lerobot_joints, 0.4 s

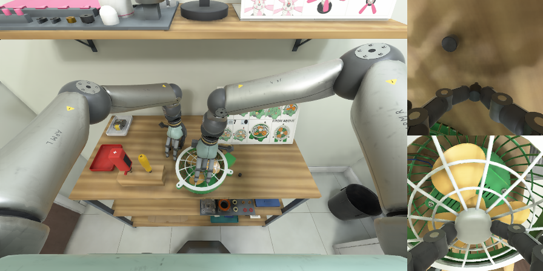R joints 101 15 -115 104 -56 8 -1, 464 6 123, -4 17 -99, -100 0 4, 33, tips 0 -28 144, 23 78 145, 0 23 146, -23 77 145. L joints 89 10 -122 58 -64 24 -68, 608 121 37, -14 -5 -99, 87 -48 -9, 7, tips 0 13 144, 23 -78 145, 0 -12 145, -23 -78 146. Torso joints 773. Base. Head 0 50. Camera 134 0 695, 64 0 -77, 0 -100 0
{"right_j1.pos": 101.4, "right_j2.pos": 15.4, "right_j3.pos": -115.2, "right_j4.pos": 104.5, "right_j5.pos": -56.3, "right_j6.pos": 7.6, "right_j7.pos": -0.9, "right_grip.pos": 27, "right_thumb_x.pos": 0.0, "right_thumb_y.pos": -28.0, "right_thumb_z.pos": 144.4, "right_index_x.pos": 23.0, "right_index_y.pos": 77.5, "right_index_z.pos": 144.9, "right_middle_x.pos": 0.0, "right_middle_y.pos": 23.1, "right_middle_z.pos": 146.3, "right_ring_x.pos": -23.0, "right_ring_y.pos": 77.0, "right_ring_z.pos": 145.2, "left_j1.pos": 89.1, "left_j2.pos": 10.0, "left_j3.pos": -122.0, "left_j4.pos": 57.6, "left_j5.pos": -64.0, "left_j6.pos": 23.6, "left_j7.pos": -67.5, "left_grip.pos": 6, "left_thumb_x.pos": 0.0, "left_thumb_y.pos": 13.2, "left_thumb_z.pos": 143.8, "left_index_x.pos": 23.0, "left_index_y.pos": -77.6, "left_index_z.pos": 144.8, "left_middle_x.pos": 0.0, "left_middle_y.pos": -12.0, "left_middle_z.pos": 145.4, "left_ring_x.pos": -23.0, "left_ring_y.pos": -77.8, "left_ring_z.pos": 145.5, "t1.pos": 772.6, "forward.pos": 0.0, "left.pos": 0.0, "turn_left.pos": 0.0, "pan.pos": 0.1, "tilt.pos": 50.1}

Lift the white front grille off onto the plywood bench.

{"right_j1.pos": 101.4, "right_j2.pos": 15.4, "right_j3.pos": -115.2, "right_j4.pos": 104.5, "right_j5.pos": -56.3, "right_j6.pos": 7.6, "right_j7.pos": -0.9, "right_grip.pos": 14, "right_thumb_x.pos": 0.0, "right_thumb_y.pos": -12.7, "right_thumb_z.pos": 139.6, "right_index_x.pos": 23.0, "right_index_y.pos": 77.1, "right_index_z.pos": 145.1, "right_middle_x.pos": 0.0, "right_middle_y.pos": -1.5, "right_middle_z.pos": 137.0, "right_ring_x.pos": -23.0, "right_ring_y.pos": 76.7, "right_ring_z.pos": 145.3, "left_j1.pos": 89.1, "left_j2.pos": 10.4, "left_j3.pos": -121.9, "left_j4.pos": 58.2, "left_j5.pos": -64.0, "left_j6.pos": 23.2, "left_j7.pos": -67.2, "left_grip.pos": 0, "left_thumb_x.pos": 0.0, "left_thumb_y.pos": -15.5, "left_thumb_z.pos": 126.3, "left_index_x.pos": 23.0, "left_index_y.pos": -77.7, "left_index_z.pos": 144.7, "left_middle_x.pos": 0.0, "left_middle_y.pos": 29.4, "left_middle_z.pos": 115.6, "left_ring_x.pos": -23.0, "left_ring_y.pos": -77.7, "left_ring_z.pos": 145.6, "t1.pos": 772.6, "forward.pos": 0.0, "left.pos": 0.1, "turn_left.pos": 0.0, "pan.pos": 0.1, "tilt.pos": 50.0}
